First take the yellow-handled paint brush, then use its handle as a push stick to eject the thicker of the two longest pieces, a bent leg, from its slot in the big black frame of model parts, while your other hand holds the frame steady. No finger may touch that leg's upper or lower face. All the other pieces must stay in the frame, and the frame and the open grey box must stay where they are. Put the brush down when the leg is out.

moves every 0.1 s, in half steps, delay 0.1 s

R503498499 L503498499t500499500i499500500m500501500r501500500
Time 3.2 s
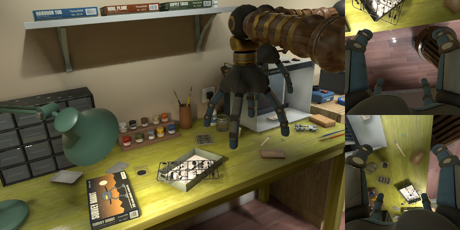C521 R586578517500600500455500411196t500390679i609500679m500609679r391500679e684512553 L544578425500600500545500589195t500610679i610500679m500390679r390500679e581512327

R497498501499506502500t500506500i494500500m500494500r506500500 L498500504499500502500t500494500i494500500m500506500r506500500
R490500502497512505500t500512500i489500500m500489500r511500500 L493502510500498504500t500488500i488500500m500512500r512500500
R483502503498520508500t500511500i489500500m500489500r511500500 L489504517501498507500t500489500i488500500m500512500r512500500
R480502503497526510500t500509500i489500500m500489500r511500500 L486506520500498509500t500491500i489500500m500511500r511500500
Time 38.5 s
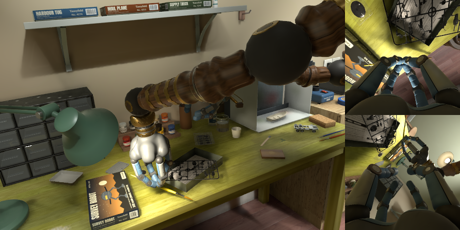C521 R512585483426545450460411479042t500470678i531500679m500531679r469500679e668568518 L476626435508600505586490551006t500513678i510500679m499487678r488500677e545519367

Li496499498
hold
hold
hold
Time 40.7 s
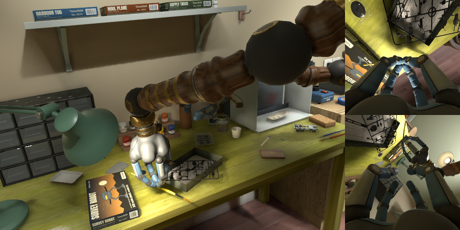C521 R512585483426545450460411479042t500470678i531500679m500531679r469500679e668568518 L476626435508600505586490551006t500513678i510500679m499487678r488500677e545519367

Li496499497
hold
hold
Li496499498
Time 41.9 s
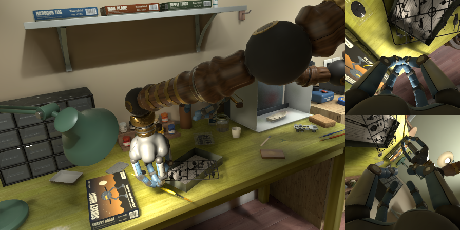C521 R512585483426545450460411479042t500470678i531500679m500531679r469500679e668568518 L476626435508600505586490551006t500513678i510500678m499487678r488500677e545519367

hold
hold
hold
Li496499497
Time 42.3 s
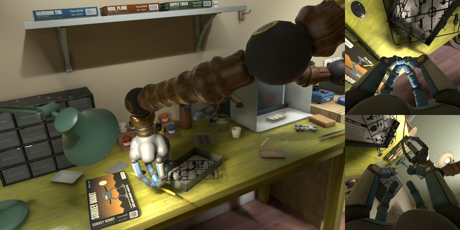C521 R512585483426545450460411479042t500470678i531500679m500531679r469500679e668568518 L476626435508600505586490551006t500513678i510500679m499487678r488500677e545519367

hold
hold
Li496499498
hold
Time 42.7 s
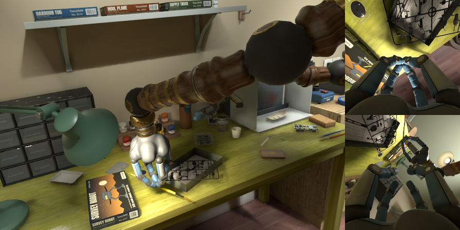C521 R512585483426545450460411479042t500470678i531500679m500531679r469500679e668568518 L476626435508600505586490551006t500513678i510500678m499487678r488500677e545519367

hold
Li495500497
Li495500497
Li495500497
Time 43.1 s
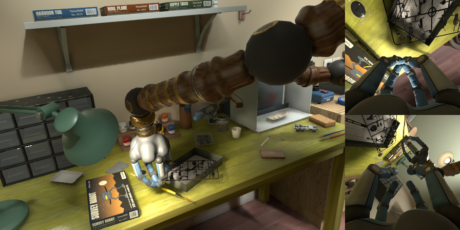C521 R512585483426545450460411479042t500470678i531500679m500531679r469500679e668568518 L476626435508600505586490551006t500513678i510500678m499487678r488500677e545519367

Li495500498
hold
hold
hold
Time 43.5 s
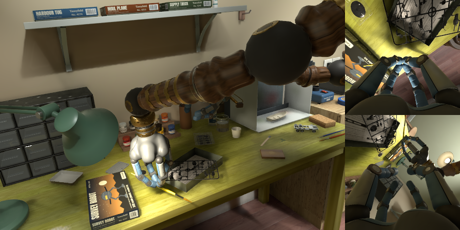C521 R512585483426545450460411479042t500470678i531500679m500531679r469500679e668568518 L476626435508600505586490551006t500513678i510500679m499487678r488500677e545519367

hold
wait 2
Li496499497
hold
L495488502i496499498
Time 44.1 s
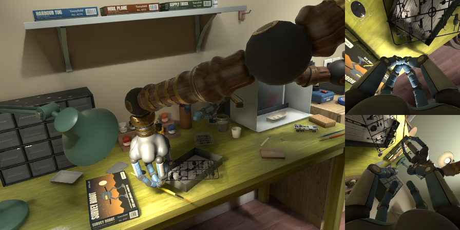C521 R512585483426545450460411479042t500470678i531500679m500531679r469500679e668568518 L476626435508600505586490551006t500513678i510500679m499487678r488500677e545519367

L482474504499498502500
L473480504496496512500
L469504500494496521500
L480526499496496525500
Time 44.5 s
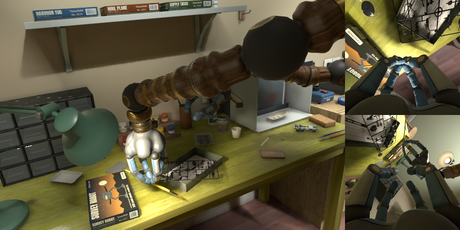C521 R512585483426545450460411479042t500470678i531500679m500531679r469500679e668568518 L471624436503600503585496552006t500513678i510500679m499487678r488500677e544517368

L496540498501498525500
L505540498502500521500
L507532499503500517500e511518488
L506520501503500511500t500499499i496500497m501503498r501500500e505510496
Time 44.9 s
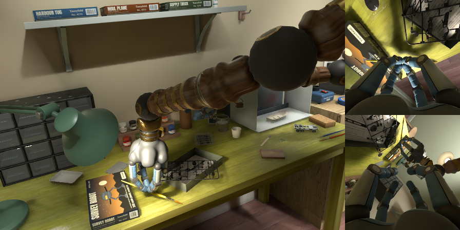C521 R512585483426545450460411479042t500470678i531500679m500531679r469500679e668568518 L469632435486599503584510553006t500513678i511500679m499487678r488500677e546521365

L504510502t500502500i502500499m501499500r498500501
L502512501t500505501i507500500m501495501r493499503
L502514501t500503501i505500501m501497501r495499503
Lt500496501i496500501m500499501r498499504
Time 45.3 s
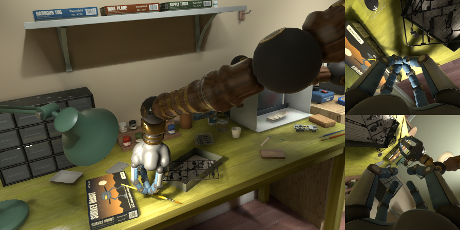C521 R512585483426545450460411479042t500470678i531500679m500531679r469500679e668568518 L469633435483598504584512553012t500516679i514500678m500485679r490501674e546522363

Lt500495500i496500500r496499505
Lt500494500i494500500r496499505
Lt500493499i494500499m500500499r496500505
Lt500493499i494500499r496501505
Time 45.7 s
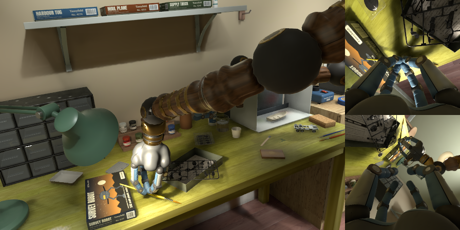C521 R512585483426545450460411479042t500470678i531500679m500531679r469500679e668568518 L469634436483598504584512553010t500513680i512500680m500483680r494499674e546522363

Lt500493498r497501504
Lr498501504
hold
Lt500495498
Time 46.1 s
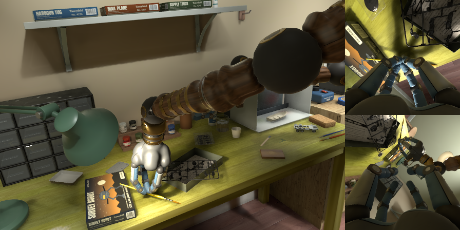C521 R512585483426545450460411479042t500470678i531500679m500531679r469500679e668568518 L469633436483598504584513553010t500512681i511499681m501482679r496498676e546522363

L501512498t500493496i490501495m499506497r497501501
hold
L501508498
L500500496
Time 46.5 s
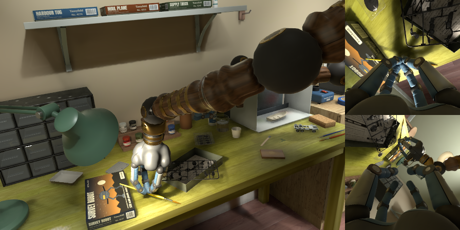C521 R512585483426545449460411479042t500470678i531500679m500531679r469500679e667568519 L469634436483598504584512553009t500511681i510499681m500483679r495498675e546522363

L500496496t500496497i494501496m500504498r496500502
Lt500504498i502501498m500500499r489500503
Lt500511498i511501498m500495500r483500503
Lt500513499i513501499m500494500r482500503
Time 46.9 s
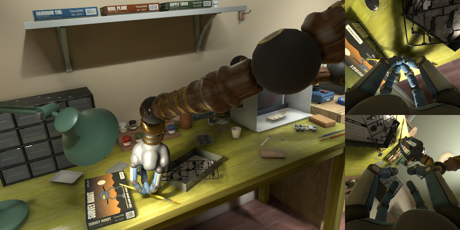C521 R512585483426545450460411479042t500470678i531500679m500531679r469500679e668568518 L468633435483598504584512553011t500514680i511499679m500483678r492498675e546522362

Lt500510500r483501504
Lt500504500r488502503
Lr497501501
Lt500499500r501500500
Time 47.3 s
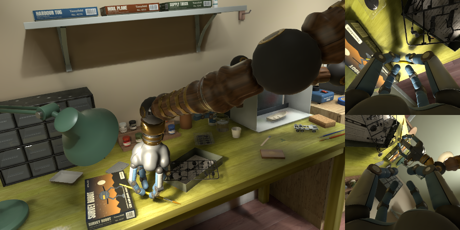C521 R512585483426545450460411479042t500470678i531500679m500531679r469500679e668569518 L468633435483599504584512553028t500525679i523500679m500477679r474499679e546522362

L503496499500504500500r503500500
L500496500501512503500
L498500499501514503500t500499500r502501500
L500504500500510500500
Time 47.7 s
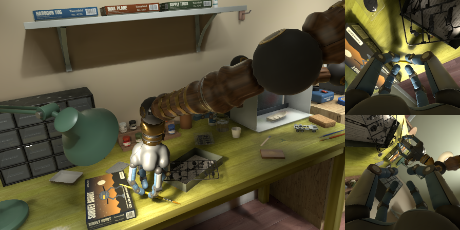C521 R512585483426545450460411479042t500470678i531500679m500531679r469500679e668569518 L468633435483598505586513549027t500524679i523500679m500477679r476499679e546522362

L501506503
L501508503
L502504501
hold
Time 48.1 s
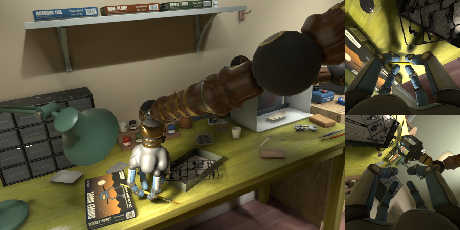C521 R512585483426545450460411479042t500470678i531500679m500531679r469500679e668569518 L468635435483598506588512546027t500523679i523500679m500477679r477500679e547523363

hold
L503498499
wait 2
Lt500496500i496500500m500503500r504500500
Lt500495500i495500500m500505500r505500500
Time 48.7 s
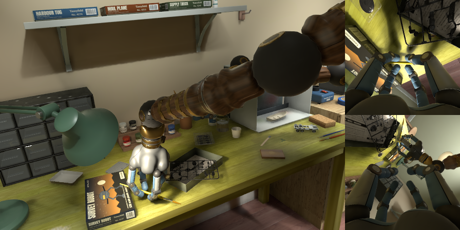C521 R512585483426545450460411479042t500470678i531500679m500531679r469500679e668569518 L468636435483598506588512546027t500523679i523500679m500477679r477500679e547523363

Lt500495500i494500500r505500500
Lt500495500i494500500m500505500r506500500
Lt500495500i494500500m500505500r506500500
Lt500494500i499500499m500505500r501500499
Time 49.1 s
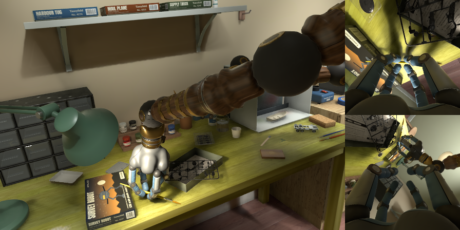C521 R512585483426545450460411479042t500470678i531500679m500531679r469500679e668569518 L468635435483598506588512546016t500518679i518500680m500482679r481500680e547523363

Lt500498499i497500498m500501499r503501498
Lt500495496i490499494m500508495r510501494
Lt500491493i484499492m501514491r517502491
Lt500487492i482499490m501518489r521502489
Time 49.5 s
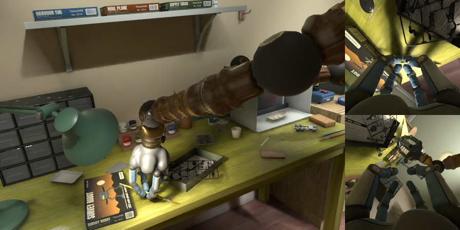C521 R512585483426545450460411479042t500470678i531500679m500531679r469500679e668569518 L468635435483598506588513546012t500515679i516501679m499484679r483499679e547523363

Li485498492m503516491r518503491
Lt500491496i490497495m502511494r513504493
Lt500493496i489499493r511501493
Li487499492m500512493r512502492
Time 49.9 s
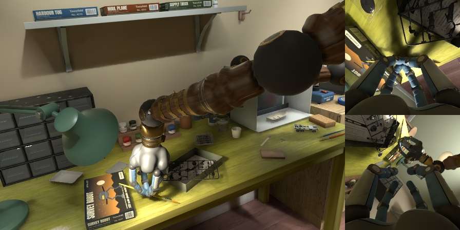C521 R512585483426545450460411479042t500470678i531500679m500531679r469500679e668568518 L468635435483598506588513546004t500511677i511501677m500488677r489498677e547523363

Lt500492495m500513492r513502491
L503502499i486499491
L503496499
L504490500i486499492r514502492
L504482500
L505478498
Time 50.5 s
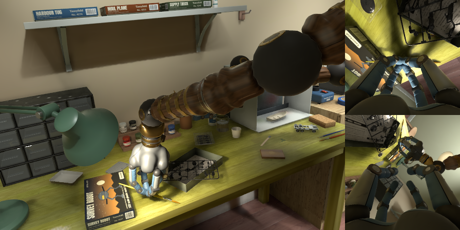C521 R512585483426545450460411479042t500470678i531500679m500531679r469500679e668569518 L468634435483598506588512546004t500511677i511501677m500488676r489498677e547522362

L505476498t500499502i504499502m500495502r496501502
L506478501e495488502
L504486502t500502501i500499501m500499501r501501500e496490507
Lt500495496i490500495m500510496r510501495e499496511
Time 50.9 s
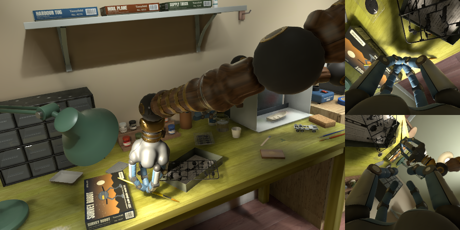C521 R512585483426545450460411479042t500470678i531500679m500531679r469500679e668568518 L468630435483598506588513546007t500512679i513500678m500485678r486499678e546520360

Lt500495500i496501500m500503501r504501500
L503496499t500496501i497500501m500502501r503500501
Lt500496501i497500501m500503501r503500501
Lt500495499i494501500m500506500r506501500
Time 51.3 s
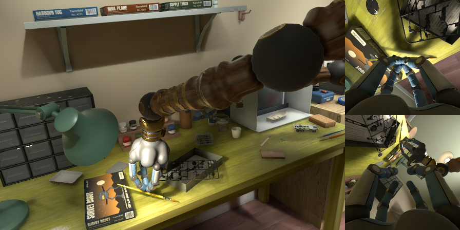C521 R512585483426545450460411479042t500470678i531500679m500531679r469500679e668568518 L468630435483598506588512546005t500511680i512499679m500486679r488499679e546520359

Lt500500498i499501499m500503499r501501499
L505498498502500505500t500506498i505501498m500497498r495501498
L508498497503498513500t500511498i511501498m500491498r490501498
L512498495505498521500t500510499m500490499r490500499
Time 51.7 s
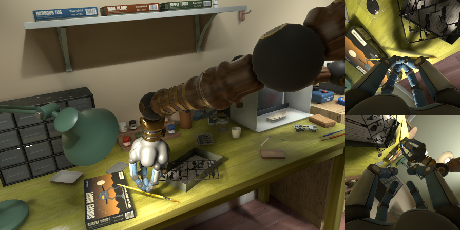C521 R512585483426545449460411479042t500470678i531500679m500531679r469500679e668568518 L468629435482598506588514546006t500513680i512500680m500487680r488500680e546520358

L515500497508498524500i508500500
L518500496509498527500
L517502497510498530500e525524456
L515500497510498530500r499500500e527528460
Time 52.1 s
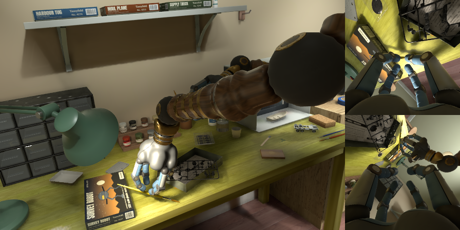C521 R512585483426545449460411479042t500470678i531500679m500531679r469500679e668568518 L470630434465593510583526549025t500523679i522500679m500478679r478500679e550523347

L517502497510498530500e533538465
L516502499510498530500e540546471
L513502497508498529500e542548479
L511508497506500523500e538544488
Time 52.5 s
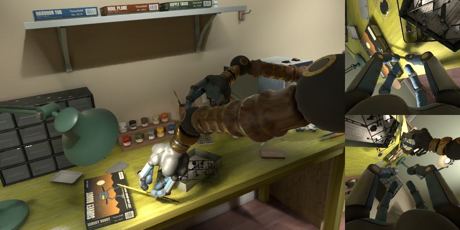C521 R512585483426545449460411479042t500470678i531500679m500531679r469500679e668568518 L472630434445582516575540552026t500523679i523500679m500477679r477500679e557531338

L510514498503500515500e528534498
L507520499503500508500e514522507
L504522500
L502518501
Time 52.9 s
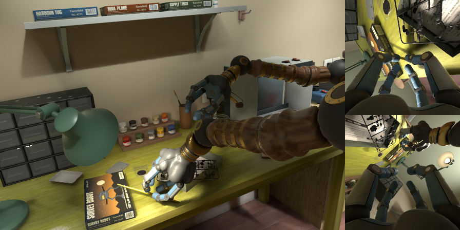C521 R512585483426545450460411479042t500470678i531500679m500531679r469500679e668568518 L473633433436575518570547554026t500523679i523500679m500477679r477500679e563538336

L502512501
L503506499
hold
hold
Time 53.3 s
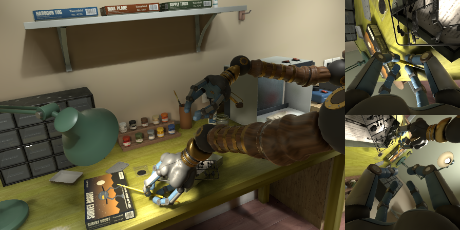C521 R512585483426545450460411479042t500470678i531500679m500531679r469500679e668568518 L473636433436574518570547554026t500523679i523500679m500477679r477500679e565540337

hold
L502500501t500495500i496500500m500505500r504500500
Li495500500r505500500
L504500502t500495500i495500500m500505500r505500500
L503500499t500498499i497500499m500503499r503500499
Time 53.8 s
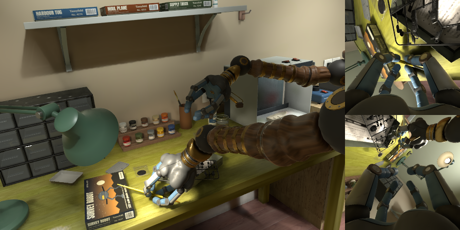C521 R512585483426545450460411479042t500470678i531500679m500531679r469500679e668568518 L473637433436574518570547554020t500519679i520500679m500480679r480500679e565540337

L503500499t500496497i494500496m500507496r507500496
L502500501t500496498i495500497
Li496500498
Lm500502499r504502498
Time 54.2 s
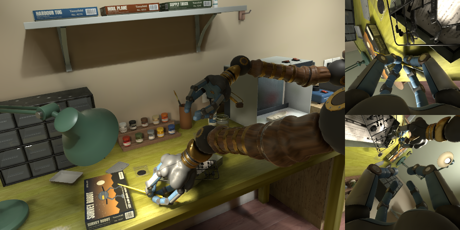C521 R512585483426545450460411479042t500470678i531500679m500531679r469500679e668568518 L473637433436574518570547554011t500516678i515500676m500486676r483499677e565540337

hold
Li497500499
hold
L503496499
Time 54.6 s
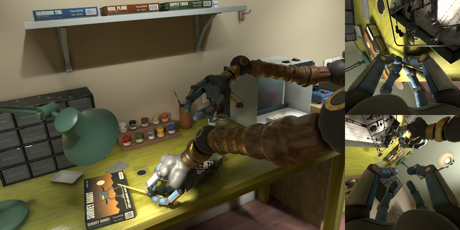C521 R512585483426545450460411479042t500470678i531500679m500531679r469500679e668568518 L473637433436574518570547554011t500516678i514500677m500486676r484499677e565540338

L503492499
L503488499i498499499r503503499
L504482502
L505476503
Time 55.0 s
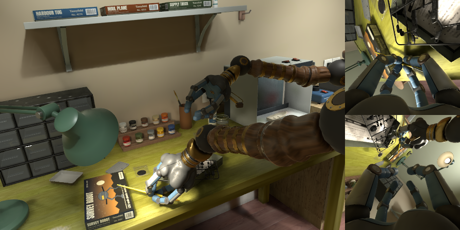C521 R512585483426545450460411479042t500470678i531500679m500531679r469500679e668568518 L473636433436574518570547554010t500516678i514501677m499486676r483499677e565540337

L507470504e489486499
L510464503t500496498i498500499m501502500r504503498e487482495
L510462503r505503498e489486495
L508474502e495494497
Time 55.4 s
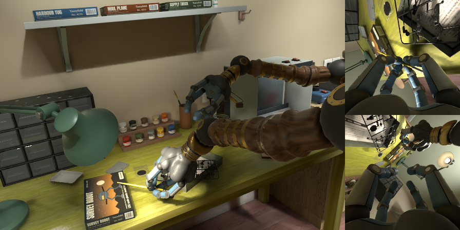C521 R512585483426545449460411479042t500470678i531500679m500531679r469500679e668568518 L475630434436574518570547554009t500516678i513500676m500487676r483500678e564537335

Lm500502499e495498504
hold
hold
R499498502495504493500 L502492501499506502500
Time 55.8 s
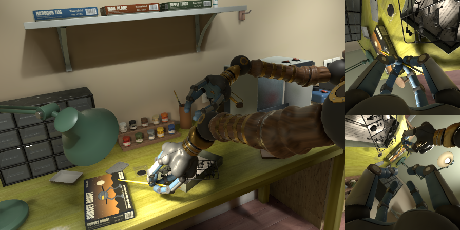C521 R512585483426545450460411479042t500470678i531500679m500531679r469500679e668568518 L475627434436574518570547554008t500516678i512500676m500488676r484500678e563536333

R496500503489506483500 L504484502499514506500
R495500502483508476500 L506478501500522509500
R492500503482508473500 L508474502500528509500e493472470
R492500503482508473500 L508472502500530509500e490466468
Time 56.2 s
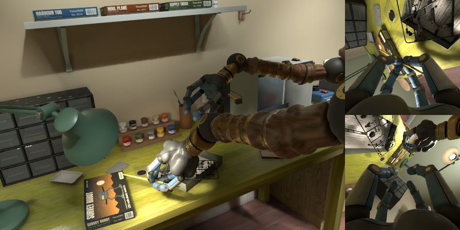C521 R511585483430550449447416490042t500470678i531500679m500531679r469500679e664566520 L476624434435571526574551545008t500516678i512500676m500488676r484500678e563535330

R493500505481510472500 L507472504501532512500e490466470
R493502505481510472500 L512474504501532512500e491466473
R491498504482510473500 L512474504501532512500r505504497
R492500503482510473500 L512474504500532509500
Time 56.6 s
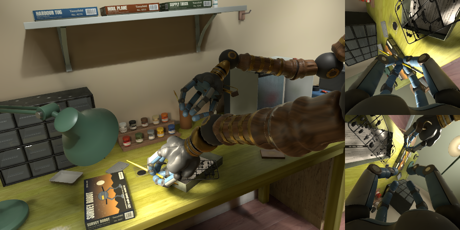C521 R508586484438557446430429506042t500470678i531500679m500531679r469500679e657561524 L477618436437566541577557527008t500516678i512500676m500488676r484500678e562527322

R493502505481510472500 L512474504500532509500
R492500507481510472500 L513474505501532512500
R492500503482508473500 L514476507501532512500
R491500504482508473500 L514476507500532509500
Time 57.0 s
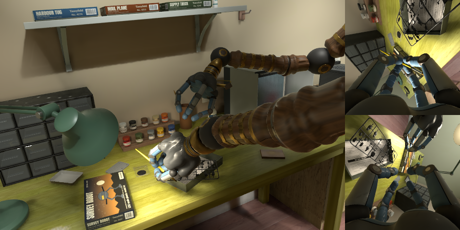C521 R506587485446561442418447521042t500470678i531500679m500531679r469500679e649556526 L480613437443561555577564508008t500516678i512500676m500488676r484500678e561520316

R493502505481510472500 L515478505500532509500
R493502505481510472500 L517478506501532512500
R491502504482510473500 L519478507501532512500
R492502503482508473500 L519478507499532511500
